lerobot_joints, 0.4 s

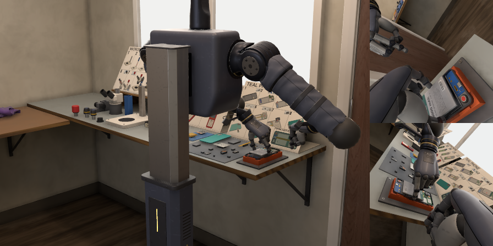R joints 12 54 -35 111 88 -41 -48, 436 -156 921, 13 30 -95, 39 86 32, 0, tips 21 44 80, 18 48 125, 6 43 74, -10 40 66, -22 39 60. L joints 34 29 -64 102 52 -53 -42, 448 -5 871, 31 -2 -95, 7 100 0, 41, tips 15 -8 125, 15 -82 125, 6 -45 63, -10 -43 56, -22 -42 51. Torso joints 801. Base. Camera -1155 -1012 1479, 72 65 -25, 67 -75 -1
{"right_j1.pos": 11.7, "right_j2.pos": 53.5, "right_j3.pos": -34.8, "right_j4.pos": 110.6, "right_j5.pos": 87.6, "right_j6.pos": -40.8, "right_j7.pos": -47.5, "right_grip.pos": 0, "right_thumb_x.pos": 21.2, "right_thumb_y.pos": 44.3, "right_thumb_z.pos": 80.1, "right_index_x.pos": 17.6, "right_index_y.pos": 47.8, "right_index_z.pos": 124.6, "right_middle_x.pos": 5.9, "right_middle_y.pos": 43.4, "right_middle_z.pos": 74.2, "right_ring_x.pos": -10.0, "right_ring_y.pos": 40.0, "right_ring_z.pos": 66.4, "right_little_x.pos": -22.3, "right_little_y.pos": 39.2, "right_little_z.pos": 59.6, "left_j1.pos": 34.4, "left_j2.pos": 28.6, "left_j3.pos": -63.9, "left_j4.pos": 102.2, "left_j5.pos": 52.0, "left_j6.pos": -53.1, "left_j7.pos": -42.2, "left_grip.pos": 42, "left_thumb_x.pos": 15.1, "left_thumb_y.pos": -8.2, "left_thumb_z.pos": 124.6, "left_index_x.pos": 15.1, "left_index_y.pos": -82.5, "left_index_z.pos": 125.4, "left_middle_x.pos": 6.2, "left_middle_y.pos": -44.9, "left_middle_z.pos": 62.7, "left_ring_x.pos": -10.1, "left_ring_y.pos": -43.4, "left_ring_z.pos": 55.7, "left_little_x.pos": -21.9, "left_little_y.pos": -41.8, "left_little_z.pos": 51.1, "t1.pos": 800.9, "forward.pos": 0.0, "left.pos": 0.0, "turn_left.pos": 0.0}

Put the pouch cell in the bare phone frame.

{"right_j1.pos": 11.7, "right_j2.pos": 53.5, "right_j3.pos": -34.8, "right_j4.pos": 110.6, "right_j5.pos": 87.6, "right_j6.pos": -40.8, "right_j7.pos": -47.5, "right_grip.pos": 0, "right_thumb_x.pos": 21.2, "right_thumb_y.pos": 44.4, "right_thumb_z.pos": 80.1, "right_index_x.pos": 17.2, "right_index_y.pos": 48.8, "right_index_z.pos": 124.5, "right_middle_x.pos": 5.9, "right_middle_y.pos": 43.4, "right_middle_z.pos": 74.1, "right_ring_x.pos": -9.8, "right_ring_y.pos": 39.7, "right_ring_z.pos": 66.0, "right_little_x.pos": -22.3, "right_little_y.pos": 39.2, "right_little_z.pos": 59.5, "left_j1.pos": 34.4, "left_j2.pos": 28.6, "left_j3.pos": -63.9, "left_j4.pos": 102.3, "left_j5.pos": 52.0, "left_j6.pos": -53.1, "left_j7.pos": -42.2, "left_grip.pos": 46, "left_thumb_x.pos": 15.0, "left_thumb_y.pos": -5.3, "left_thumb_z.pos": 124.6, "left_index_x.pos": 14.8, "left_index_y.pos": -86.0, "left_index_z.pos": 125.5, "left_middle_x.pos": 6.2, "left_middle_y.pos": -44.9, "left_middle_z.pos": 62.6, "left_ring_x.pos": -10.2, "left_ring_y.pos": -43.6, "left_ring_z.pos": 55.4, "left_little_x.pos": -21.1, "left_little_y.pos": -41.0, "left_little_z.pos": 51.0, "t1.pos": 800.9, "forward.pos": 0.0, "left.pos": 0.0, "turn_left.pos": 0.0}
